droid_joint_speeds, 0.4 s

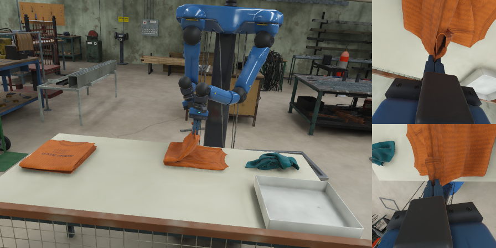R joints 5 -29 140 22 -103 2, 280 -150 203, 15 36 -92, 3 -93 -35, 6. L joints -43 25 84 -4 -98 -134, 488 -144 204, 19 -9 -98, -5 99 -10, 7. Torso joints 801. Base. Camera 1822 -126 736, -94 -5 -35, -7 100 6

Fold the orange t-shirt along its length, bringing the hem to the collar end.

[-0.54, 0.02, -0.15, -0.28, 0.23, 0.40, 0.96, 0.12, -0.13, 0.00, 0.13, 0.12, -0.19, 0.95, 0.000, 0.000, 0.000, 0.000]
